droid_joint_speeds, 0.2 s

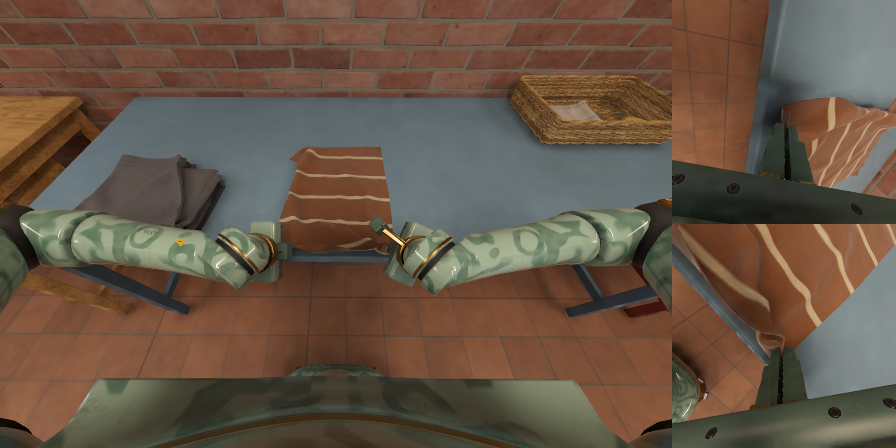R joints 77 42 -102 137 59 -107 69, 410 -135 32, 55 4 -84, 77 -43 48, 2. L joints 76 42 -100 136 56 -100 39, 412 123 31, 53 -11 -84, 84 -1 54, 2. Torso joints 274. Base. Head 0 56. Camera 164 0 497, 56 0 -83, 0 -100 0

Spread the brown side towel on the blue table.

[0.03, 0.04, 0.01, 0.14, 0.24, -0.07, -0.01, 1.00, -0.01, 0.01, 0.01, 0.13, 0.19, -0.12, 0.10, 1.00, 0.000, 0.000, 0.000, 0.00, 0.00, 0.00]
